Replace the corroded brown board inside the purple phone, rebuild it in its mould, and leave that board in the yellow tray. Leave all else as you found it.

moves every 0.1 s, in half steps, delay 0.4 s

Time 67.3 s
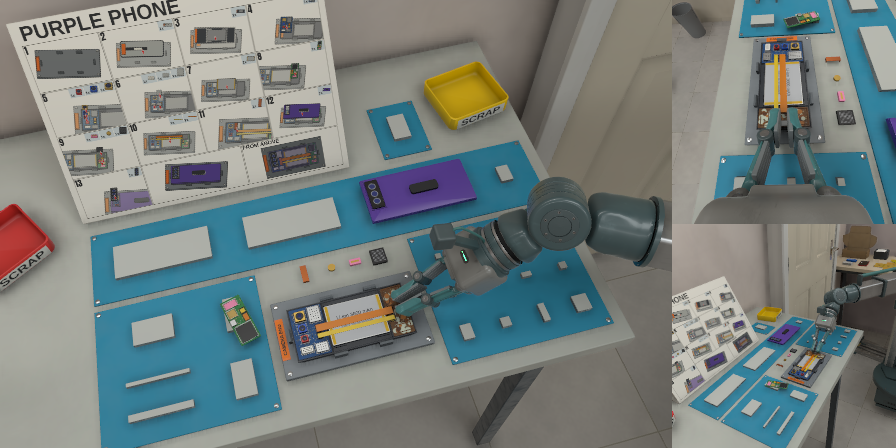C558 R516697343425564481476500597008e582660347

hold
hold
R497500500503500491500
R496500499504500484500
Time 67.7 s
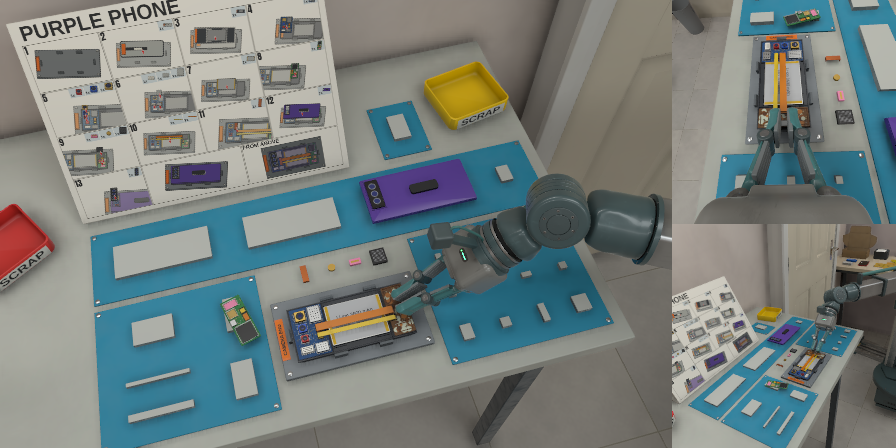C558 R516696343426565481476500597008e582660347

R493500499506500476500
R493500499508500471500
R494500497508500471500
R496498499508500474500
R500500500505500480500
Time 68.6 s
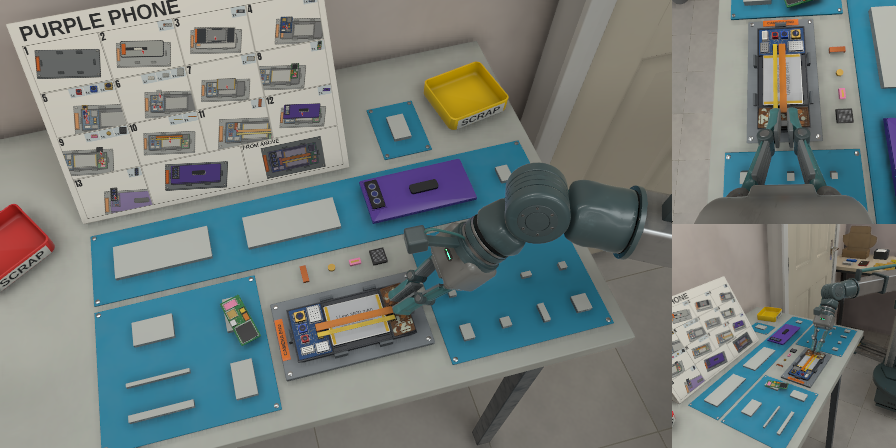C558 R515696342441579485476500597008e572652345

R511498503
R509494503
R507488501
R507480501
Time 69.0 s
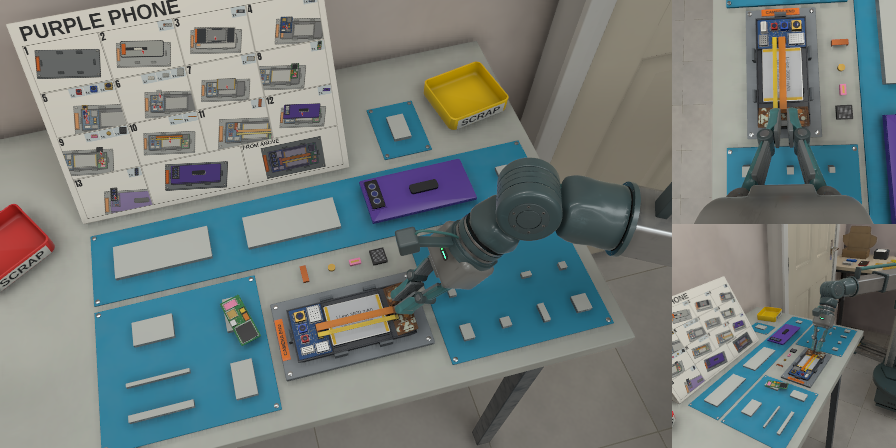C558 R516695343445582486475500597008e572650345

R507476501500500503500
R506480503499500504500
hold
hold
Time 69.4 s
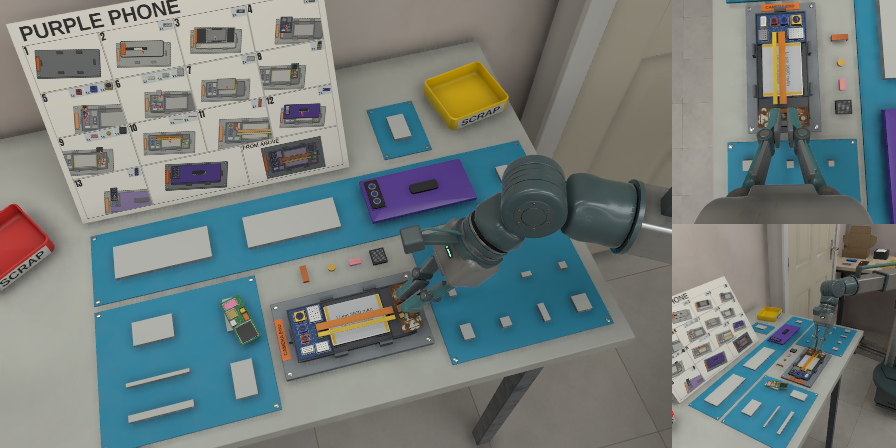C558 R518695343446583486476500597008e573650345

hold
hold
R500486500
R500470503
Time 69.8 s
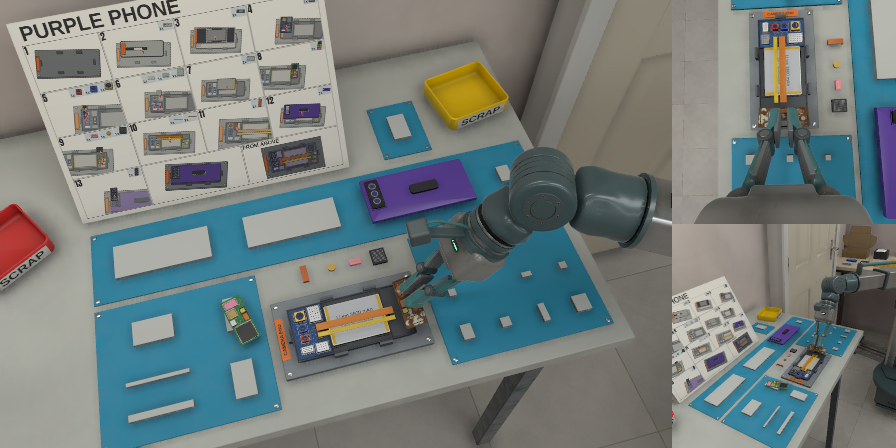C558 R519692343444582486476500597008e574647345

R506460522500504503500
R514460546500510503500
R525472584499518507500
R534484612497524509500
R540496632497528511500
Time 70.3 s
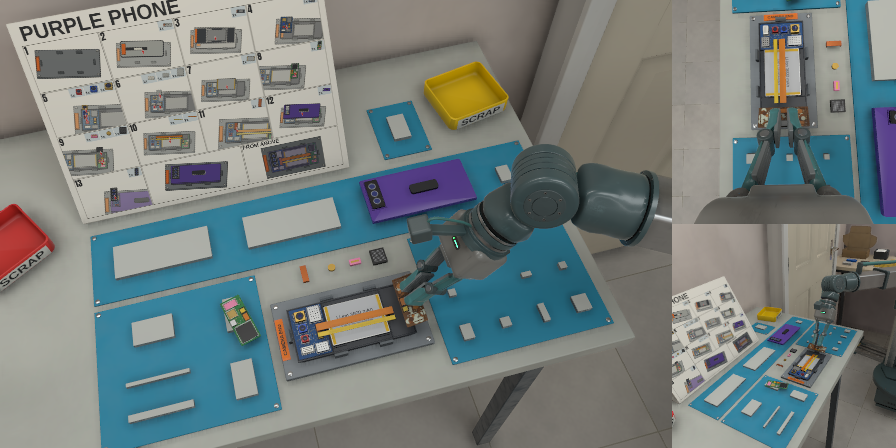C558 R519689344444582486476500597008e575644346

R543500640499532513500
R543500643499532513500
R544500646502532513500
R544500646502532513500
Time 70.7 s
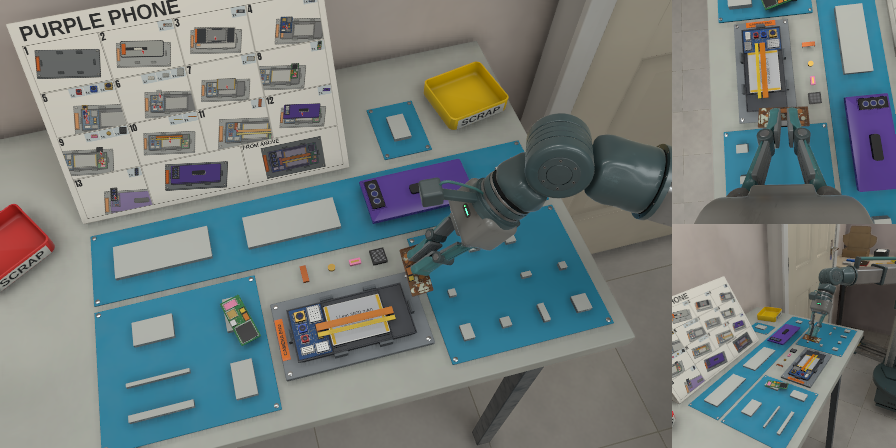C558 R523684357440579491485500599008e582643356

R544500646502532513500
R545500645502532513500
R545500645502532513500
R545500645503532511500
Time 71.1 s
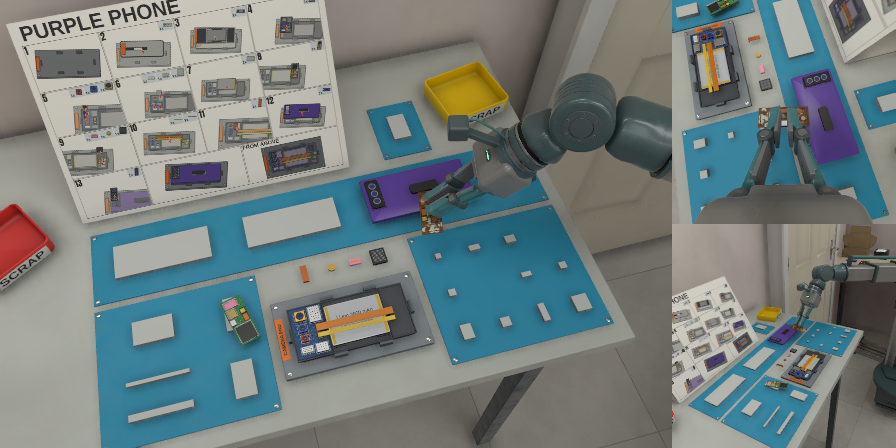C558 R530685380434575501502501600008e591645371

R545500645503532511500
R543500643505532513500
R542502642505532513500
R540504629505528510500
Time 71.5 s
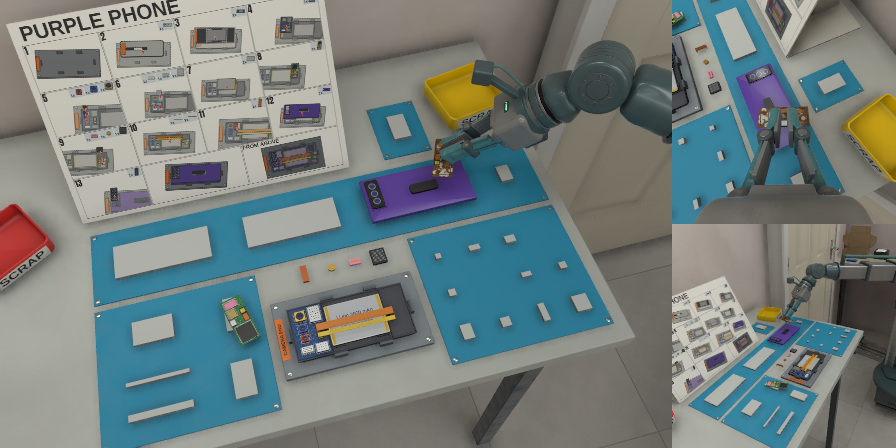C558 R536685400430571512517501598008e597647381

R534508612506526508500
R523518577503518506500
R513526545
R506524520501506501500
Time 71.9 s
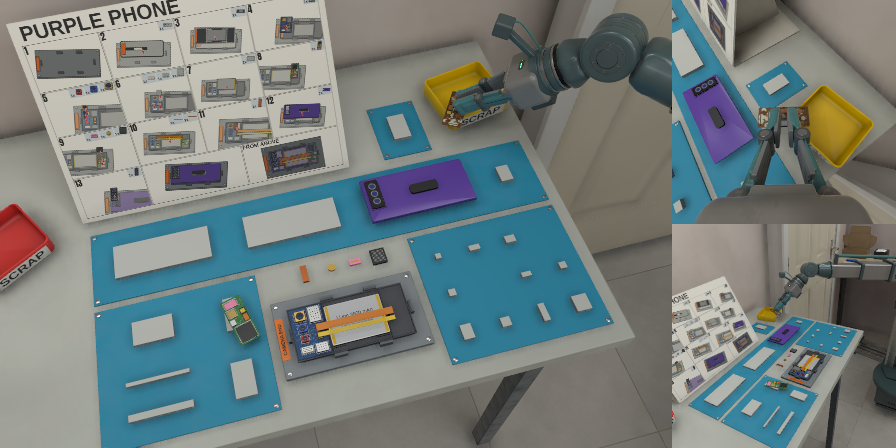C558 R544685426429565527536501593008e605650397

hold
hold
hold
R500500500
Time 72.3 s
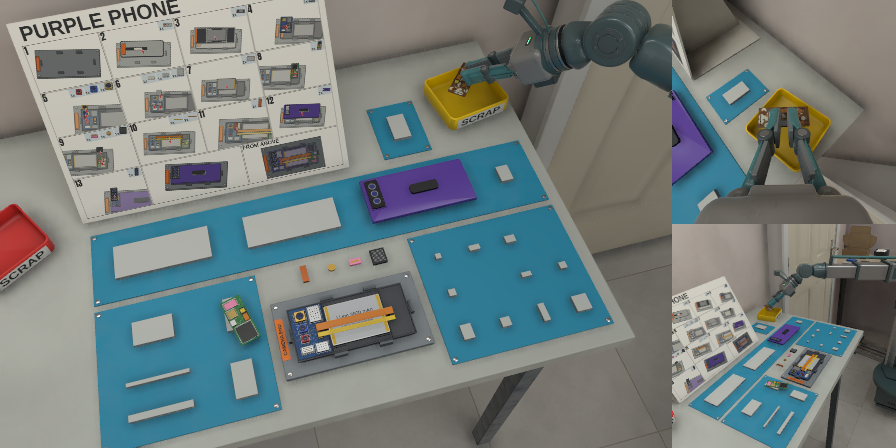C558 R548687438430562535545501589008e607653403

hold
R500506500
R501516499
R503534497
R503552494
R501556496
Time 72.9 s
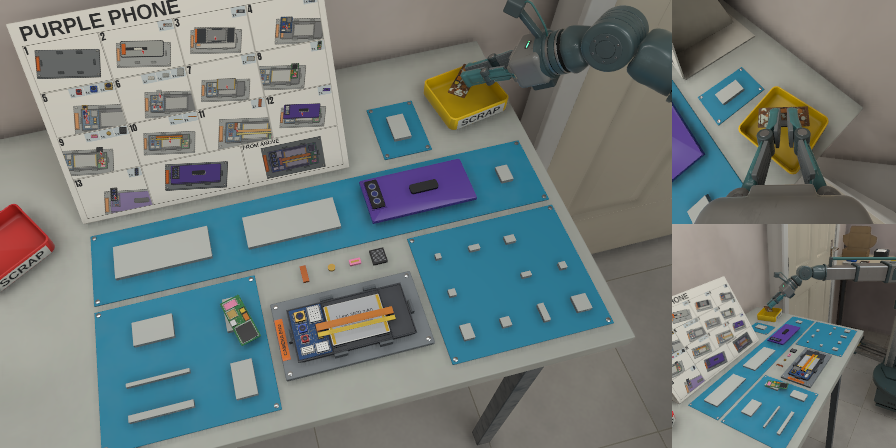C558 R548689438430562536546500589008e607655403

R500548497
R500530500
hold
hold
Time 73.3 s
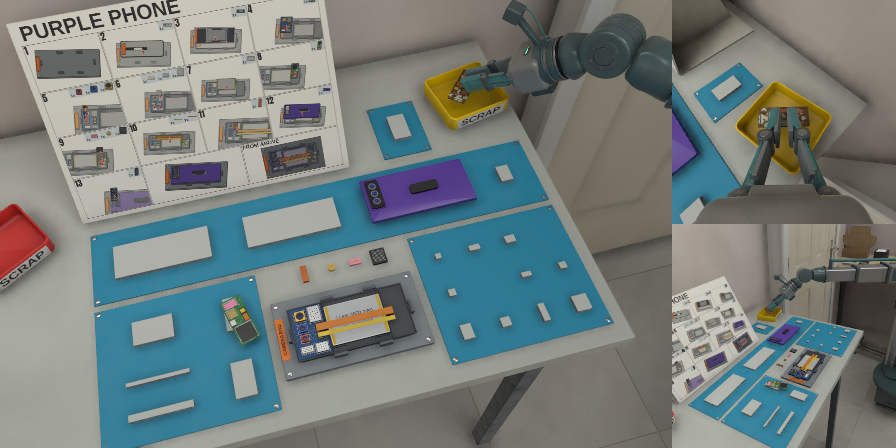C558 R548694438430562536546500589008e608661402

hold
hold
R500500500
hold
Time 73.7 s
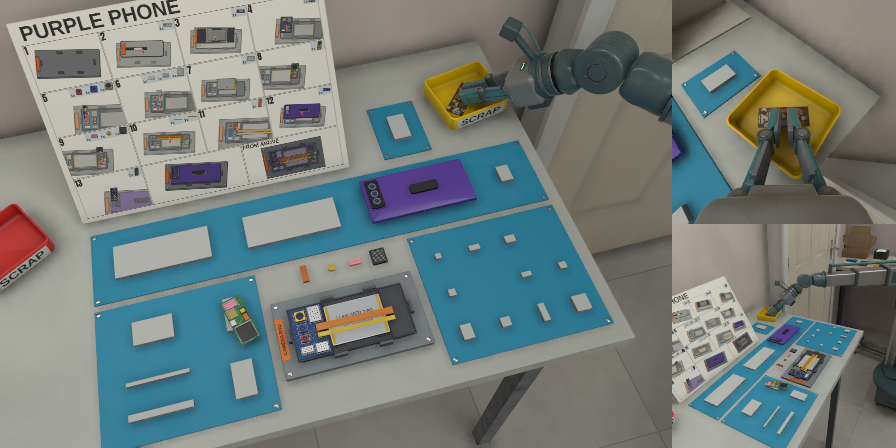C558 R548699438430562536546500589008e608664402

R500498500500500500512
hold
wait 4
R500498500
R500486500
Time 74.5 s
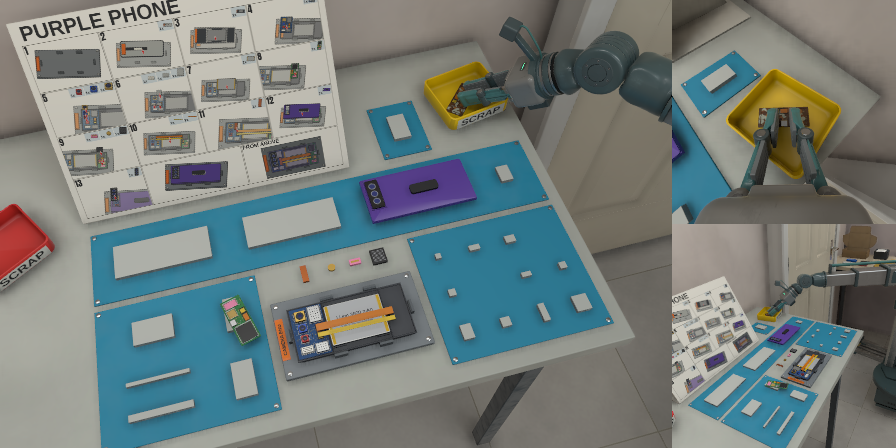C558 R548699438430562536546500589019e608664402

R500468500499498499500
R496440493498490496500
R488422486497476492496
R471430470495450482500
R455454452494422472500
R440474435495398465500
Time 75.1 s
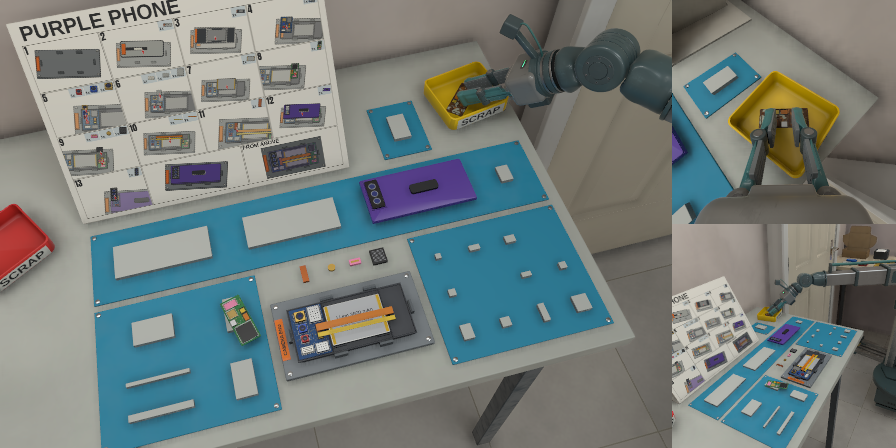C558 R548697438430562536546500589020e608662402

R433484425499386460500
R433490420506380459500
R431492416512378459500
R433494414519376460500
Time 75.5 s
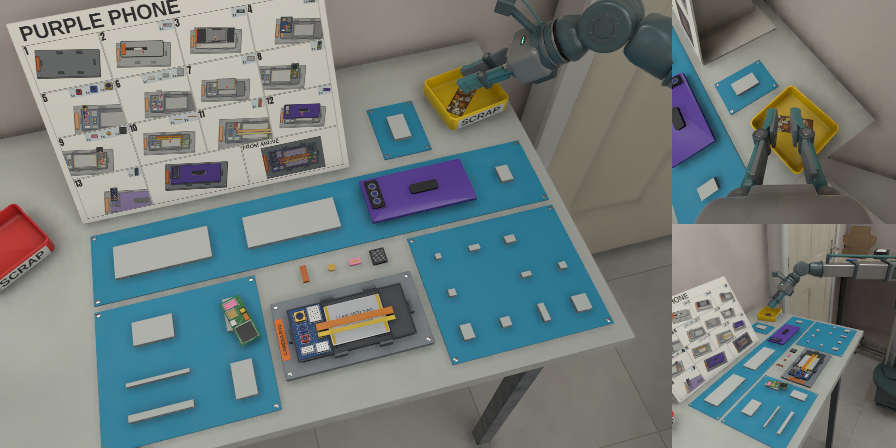C558 R544686433431571514519499598016e601647411

R434494413524376463500
R435496411530376468500
R438496411535378475500
R444496411535376483500
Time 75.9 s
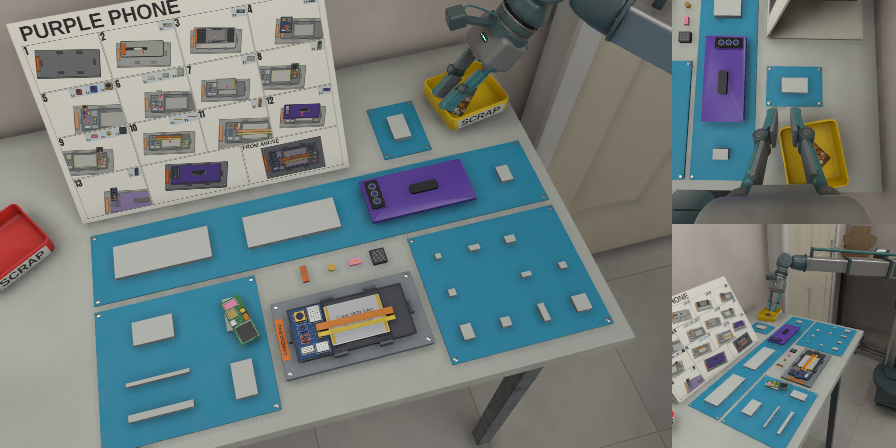C558 R533685420452585478455498590016e576638418

R450496411534376491500
R454496409530374498500
R458498411526374502500
R462498412518372504500
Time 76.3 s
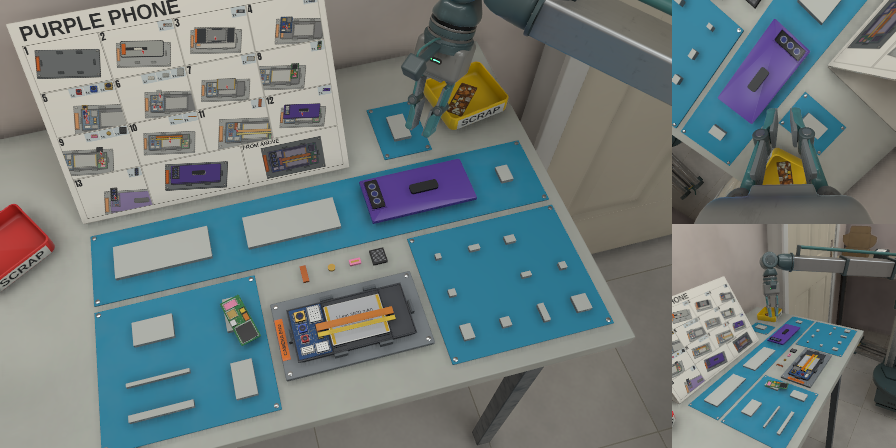C558 R522684406486595472409499541016e549633408

R464500413513372504500
R465500415507370504500
R467500416503370503500
R468500417501370501500
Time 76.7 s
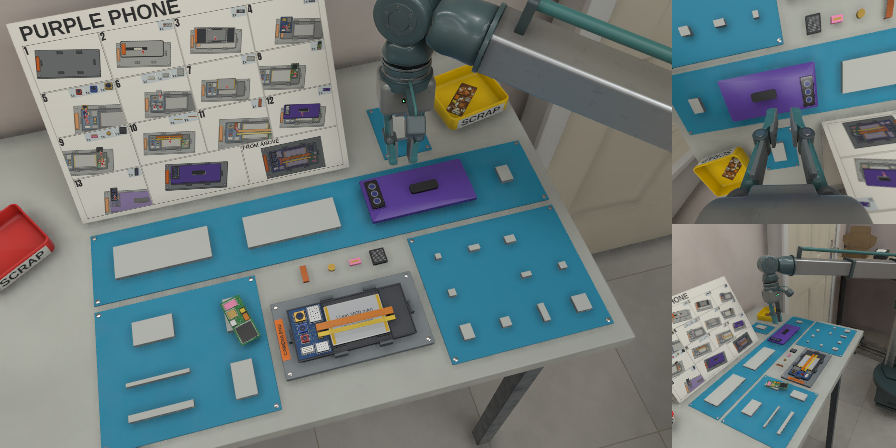C558 R516684394502599484402499481016e537631393

R467500419500370500500
R462500418500370500500
R458500419500370497500
R451500421503372491500
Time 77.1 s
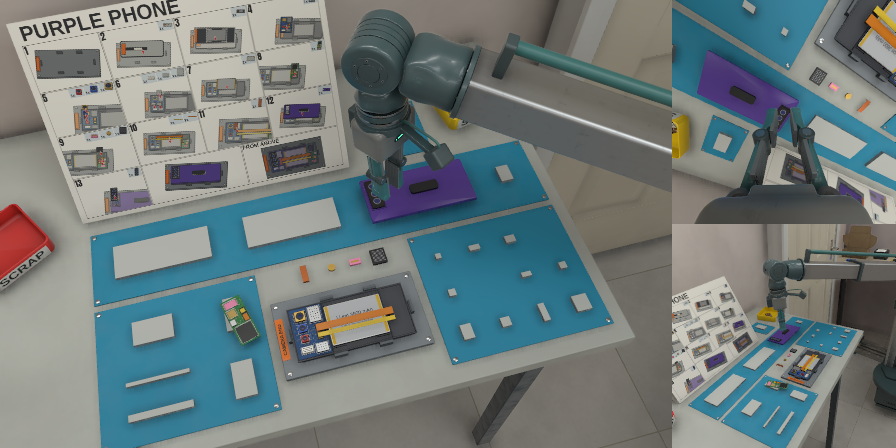C558 R509683378508599494445500416016e527630372

R441500422505372486500
R430502423511372480500
R422502423518374478500
R412504425528376477500
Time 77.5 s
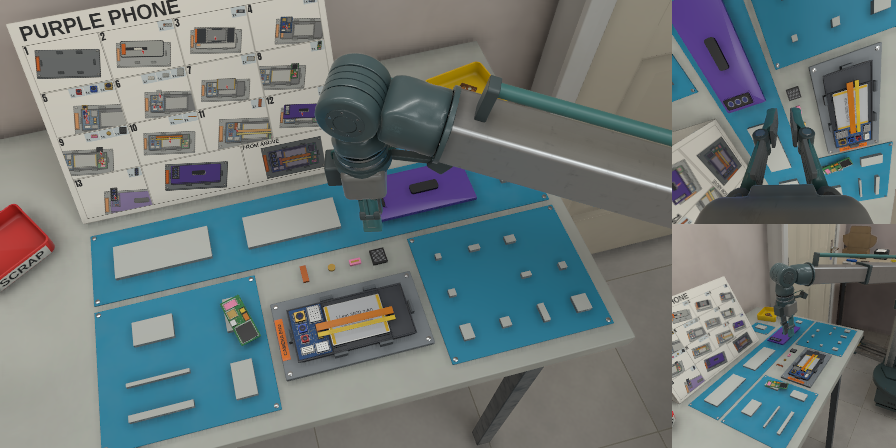C558 R503683366511599502514500401016e520631356

R407504426538378478500
R402504426548380482500
R399506426553382487500
R399506426555384497500
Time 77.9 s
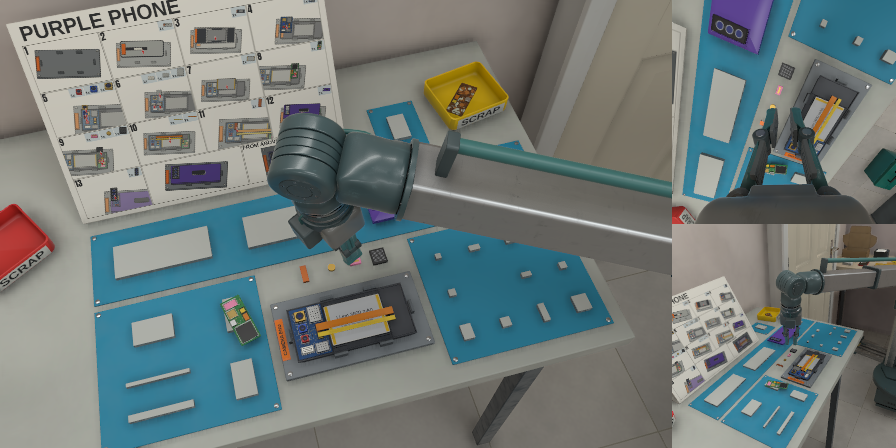C558 R492684353514597517575501433016e507632337

R405508429554388504500
R418520439548402510500
R436536451539422512500
R460548470523450511500
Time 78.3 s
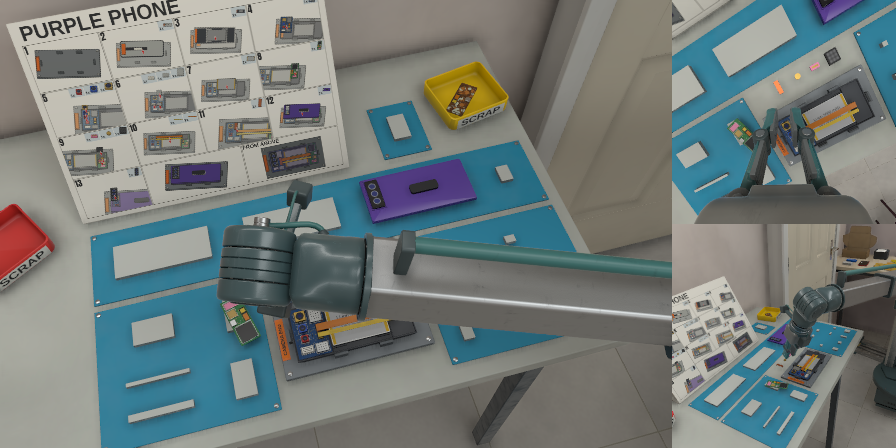C558 R476685342502588548600501494016e500638311

R480548484
R494536494
R499520499501496501500
hold
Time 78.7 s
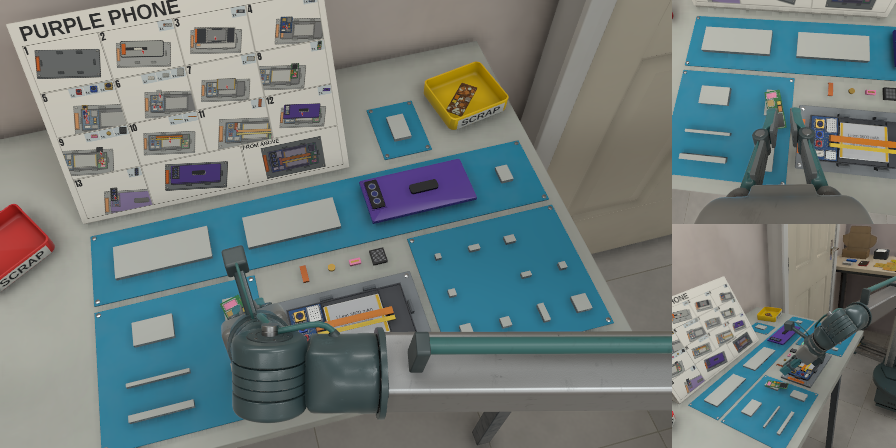C558 R463688332470573561590500544016e506650298

hold
hold
hold
R493502510
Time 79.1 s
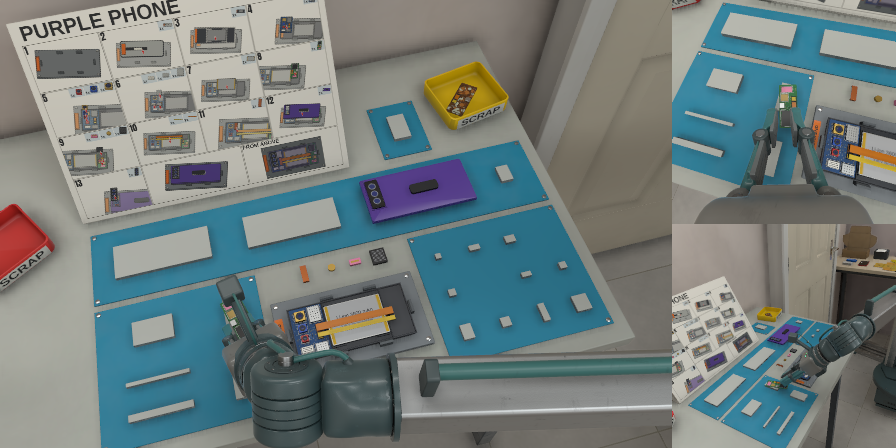C558 R462694331464571561586500551016e507654297

R486504520
R477508530500502500500
R474514533
R478516526
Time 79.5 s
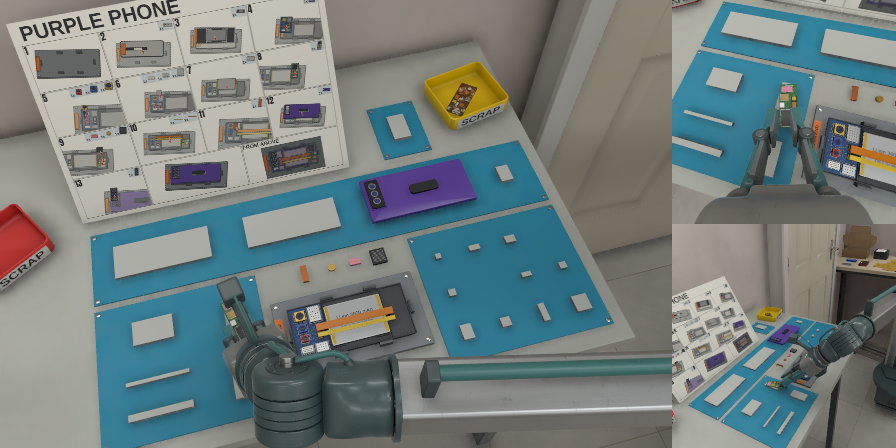C558 R462694331464571561586500551016e507655297

R488518516
hold
R500508503
hold
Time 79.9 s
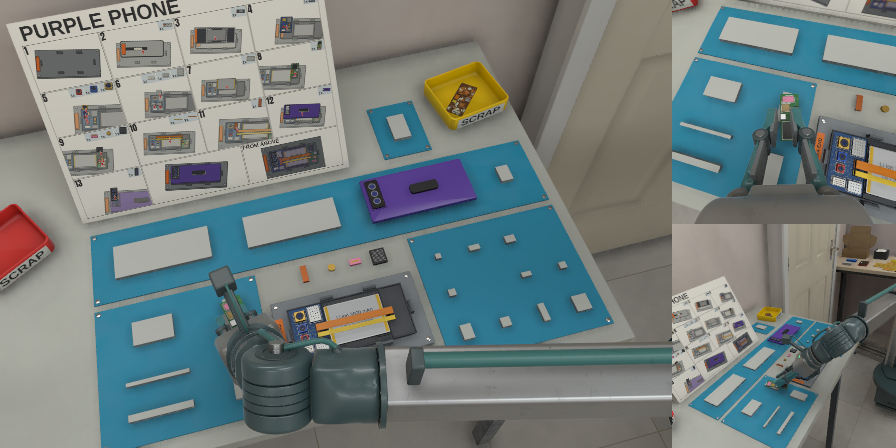C558 R458696336464571561586500551016e503656302

R500502500500500500484
hold
hold
hold
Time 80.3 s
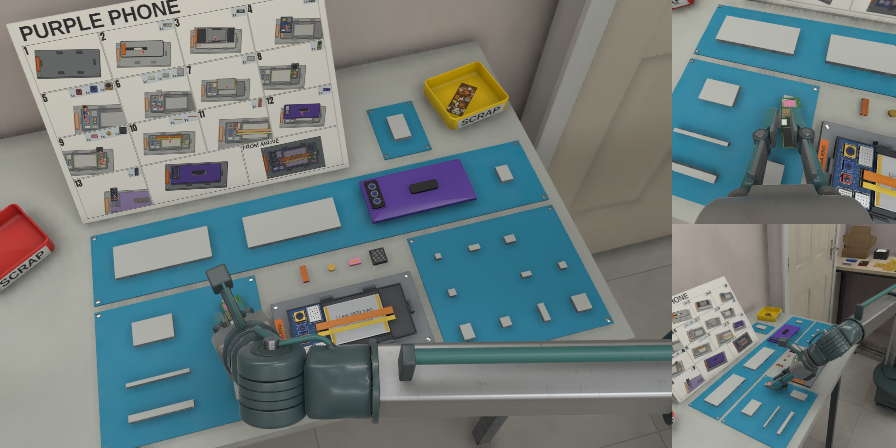C558 R457697337464571561586500551016e503658302

hold
hold
hold
hold
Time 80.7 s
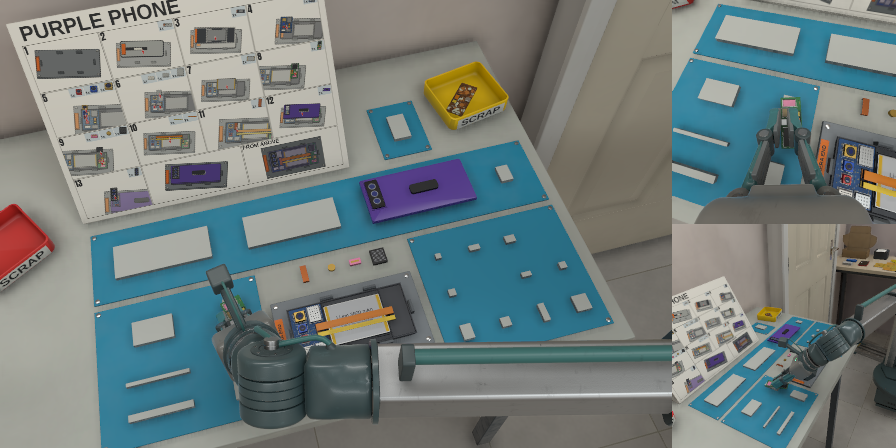C558 R457697337464571561586500551008e503658302

hold
hold
R500484500
R503468500499502499500
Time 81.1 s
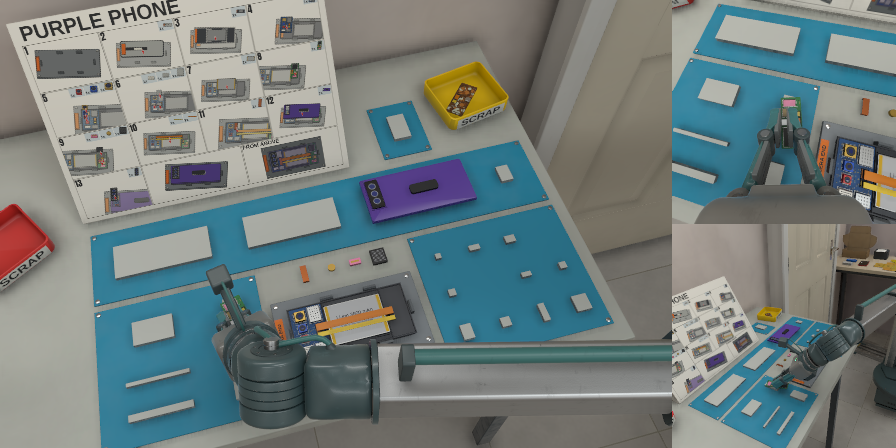C558 R457697337464571561586500551007e503658302

R511448503494510497500
R526440505487524493500
R554450510473548491500
R581466513457572487500
R602482517446590487500
R614488520440600493500
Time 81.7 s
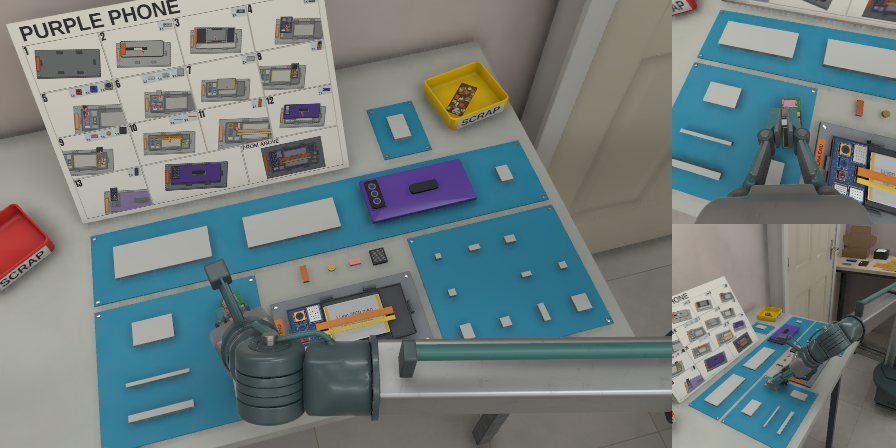C558 R458692337466572561588500548007e502651303

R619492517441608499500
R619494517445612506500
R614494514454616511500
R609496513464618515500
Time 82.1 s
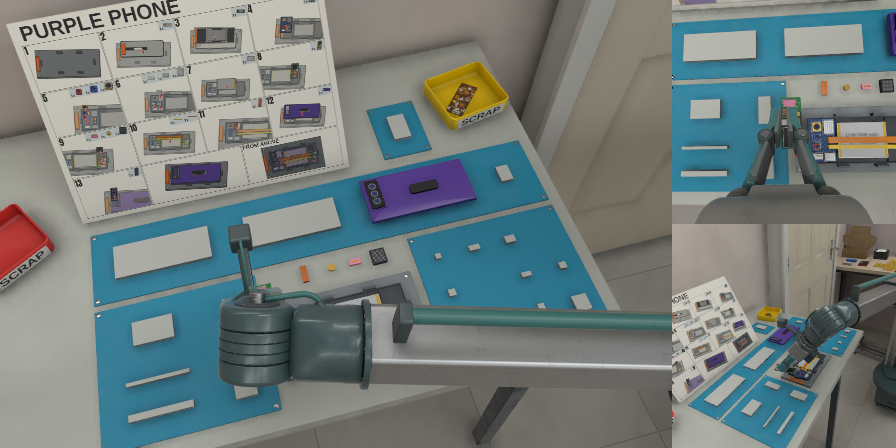C558 R471687339492586550599502512007e500639312

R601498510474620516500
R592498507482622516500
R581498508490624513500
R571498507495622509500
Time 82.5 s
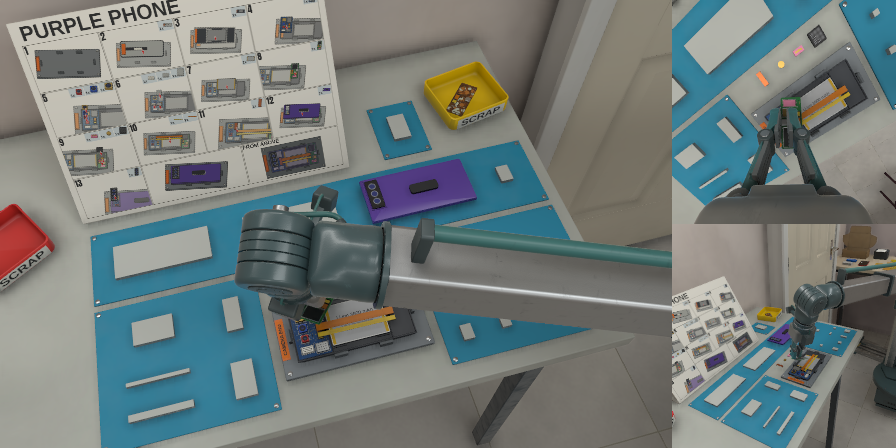C558 R489686342510597522588501452006e510633329

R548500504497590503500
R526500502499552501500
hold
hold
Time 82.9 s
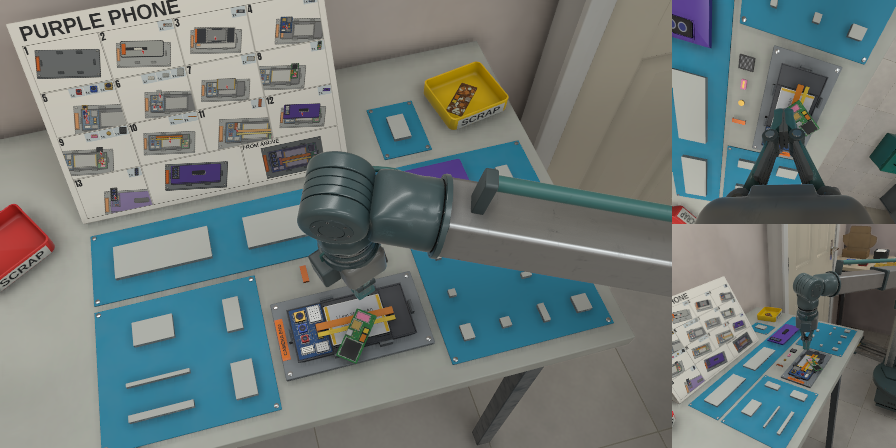C558 R504685343510599505538501408000e524632337

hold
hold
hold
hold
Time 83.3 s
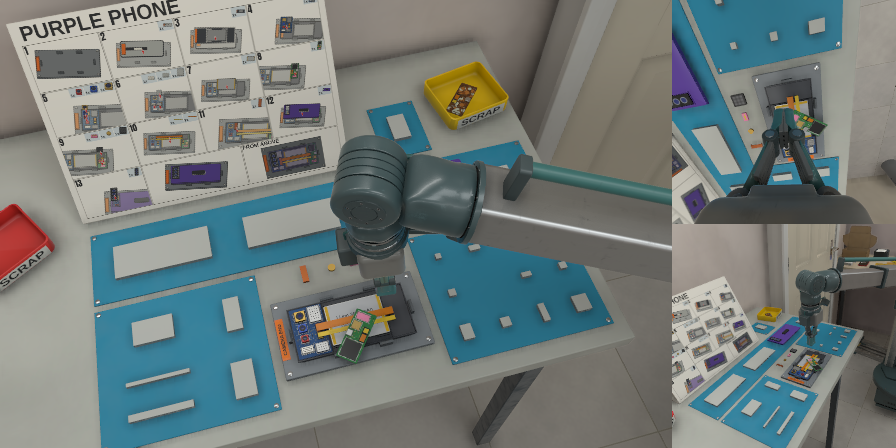C558 R508685343510600501508500400000e527632339

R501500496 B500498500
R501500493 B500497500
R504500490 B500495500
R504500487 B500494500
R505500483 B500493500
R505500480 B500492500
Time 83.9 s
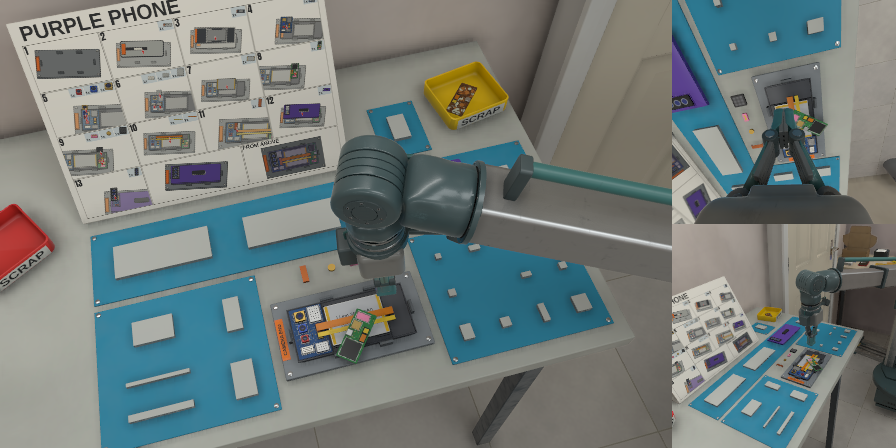C558 R508685343510600501508500400000e527632339

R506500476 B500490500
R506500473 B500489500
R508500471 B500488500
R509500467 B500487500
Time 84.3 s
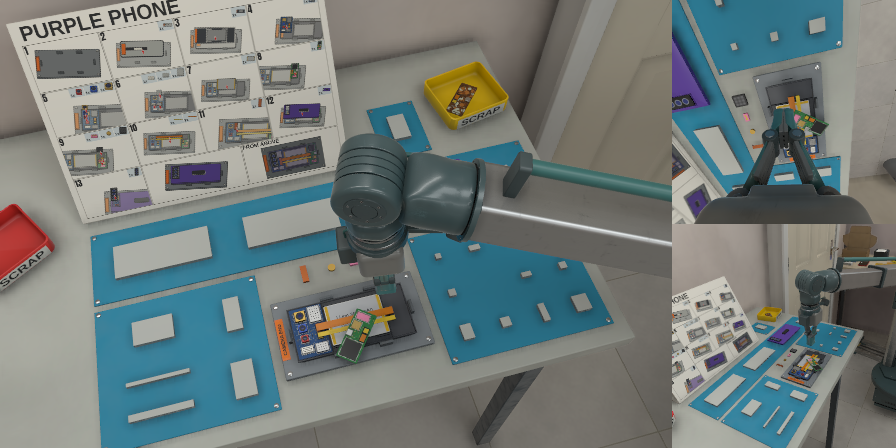C558 R508685344510600501508500400000e527632340

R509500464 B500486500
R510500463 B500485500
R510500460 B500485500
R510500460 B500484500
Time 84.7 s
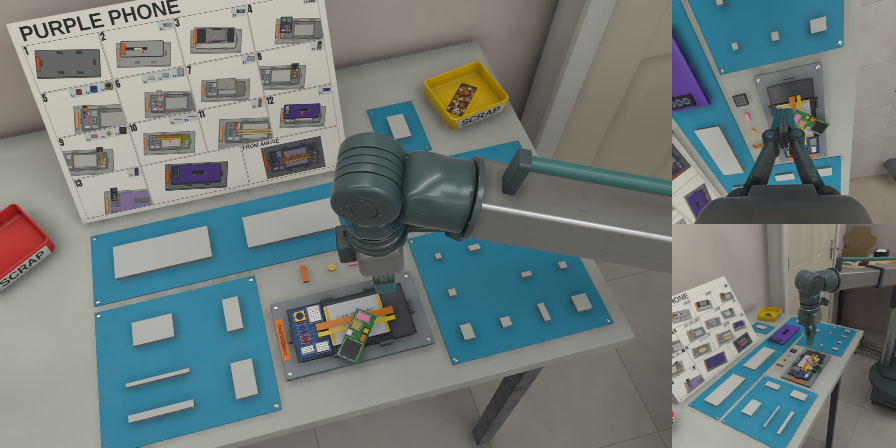C558 R508685344510600501508500400000e527632340

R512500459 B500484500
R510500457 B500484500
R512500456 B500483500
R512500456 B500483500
